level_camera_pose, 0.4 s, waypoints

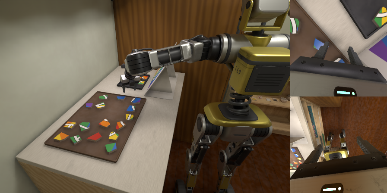R 593 183 957, 0 100 0, 100 0 -6, 110. L -104 521 890, -12 94 30, 93 0 38, 62. Base. Camera 1441, 0 54 84, 100 0 0
R648546489500600500600500494110 L474630473488594530593500538062 B500500500

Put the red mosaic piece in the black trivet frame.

L461631437487598513572500569062
